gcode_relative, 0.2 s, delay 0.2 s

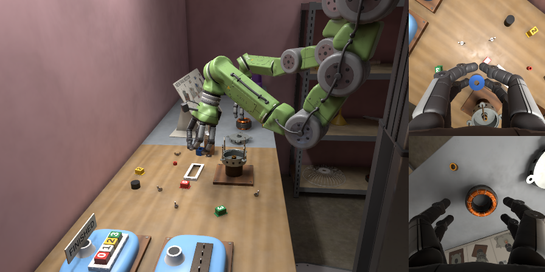R 460 -511 78, 0 0 -100, 37 93 0, 97, tips 18 -56 146, 18 56 146, -18 56 147, -18 -56 146. L 512 129 159, 27 22 -94, 65 -76 1, 1, tips 18 11 143, 18 -6 142, -18 -21 146, -18 21 146. Base. Camera 214 987 563, 28 -89 -37, -96 -28 -4

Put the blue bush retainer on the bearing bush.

T1 G91 G1 X0.0 Y0.0 Z0.0 A0.0 B0.0 C0.0 S96.2
T2 G91 G1 X-15.1 Y-20.2 Z8.1 A0.3 B-0.4 C2.0 S0.6
